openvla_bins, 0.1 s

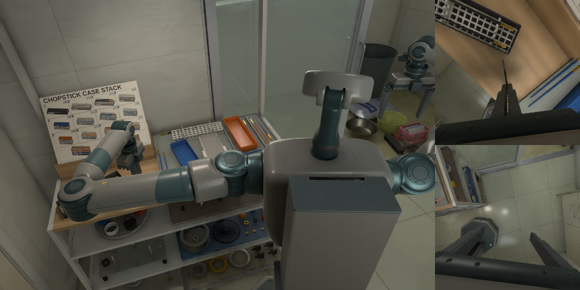R 694 -114 1163, 7 79 61, 99 0 -11, 128. L -329 149 1281, 8 78 62, 31 -61 73, 4. Base. Camera 951, -7 -79 -61

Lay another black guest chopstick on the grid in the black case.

128 128 128 128 128 128 255 106 130 127 127 110 114 0 128 128 128
